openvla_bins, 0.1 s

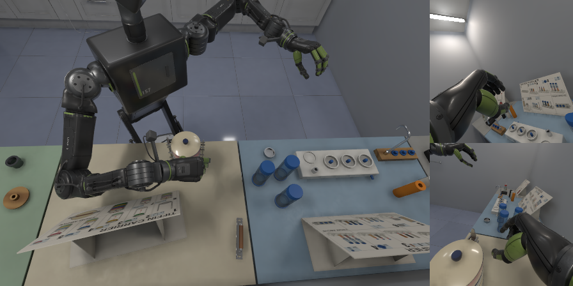R -56 60 736, 20 -3 98, 98 -1 -20, 28, tips 15 17 125, 15 77 125, 6 43 74, -10 40 66, -22 39 60. L 342 -245 754, 39 89 23, -52 0 86, 29, tips 15 -24 124, 21 -69 125, 4 -68 125, -12 -70 122, -28 -71 109. Base. Camera 1764, 7 -48 -87

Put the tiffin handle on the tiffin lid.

134 139 127 114 132 129 74 128 128 128 128 128 128 128 128 128 128 128 128 128 128 128 128 128 128 128 128 128 77 128 128 128 128 128 128 128 128 128 128 128 128 128 128 128 128 128 128
